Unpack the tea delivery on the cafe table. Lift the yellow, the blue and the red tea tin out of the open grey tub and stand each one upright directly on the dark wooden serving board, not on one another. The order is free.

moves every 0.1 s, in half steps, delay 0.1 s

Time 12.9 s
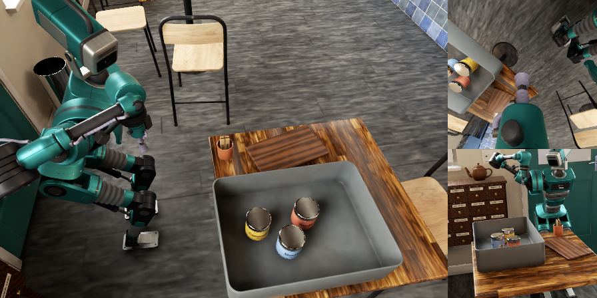C551 R445656379504599487411510544040e392620337

hold
R504500498501500498500
R518502489503500492500
R543506469506498482500
R571510451509498472500
R595516431509498464500
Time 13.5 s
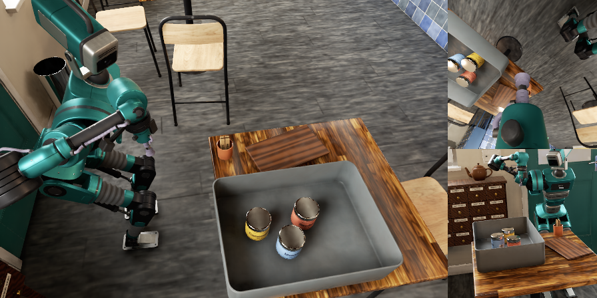C551 R454658373517598492412519544040e394627333

R617526415506496458500e524582461
R633538404500496456500e540596462
R644552405491494458500e554598470
R650562414478490462500e572592483
R651568430468488466500e582584493
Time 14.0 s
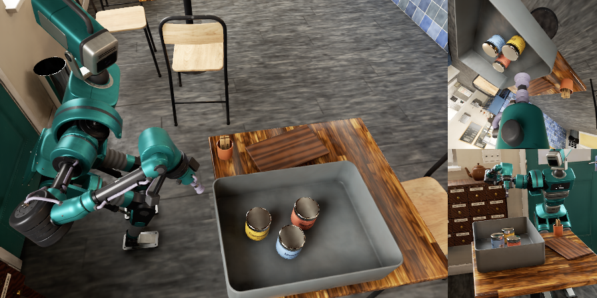C551 R487668350549587494421548539040e403647325

R647566449461486472500
R636556471457482478500
R620546489453480483500e581544522
R599528501456482485500e563514522
R574512507462486487500e553502522
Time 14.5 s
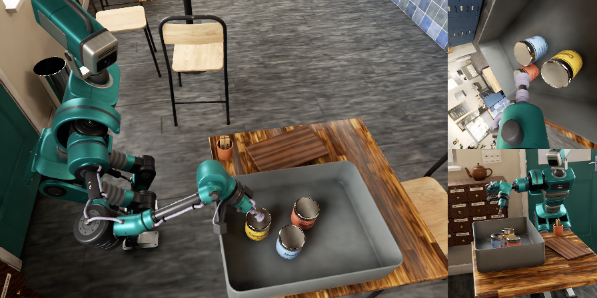C551 R527684341570567474431572500040e430666329

R548506508472490491500e535504516
R524502505486494495500
hold
hold
R511510496504500511500
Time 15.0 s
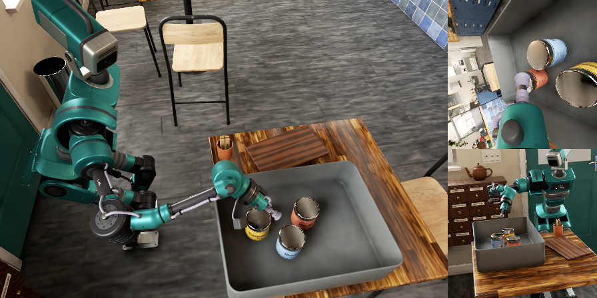C551 R533685343574560469434574487040e434666331

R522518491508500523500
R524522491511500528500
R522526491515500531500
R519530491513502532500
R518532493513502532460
